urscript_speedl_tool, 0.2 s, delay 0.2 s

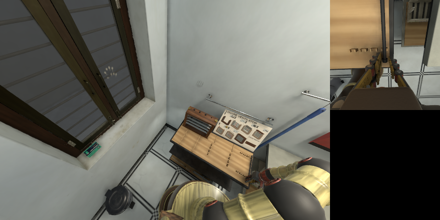R 716 1114 134, 0 100 0, 84 0 -55, 21. Base. Camera 1158, 0 77 64, 100 0 0

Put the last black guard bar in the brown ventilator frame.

speedl(in_tool([0.000, 0.000, 0.000, 0.00, 0.00, 0.00]), a=5)
rq_move(231)
set_base([0.000, 0.000, 0.00])
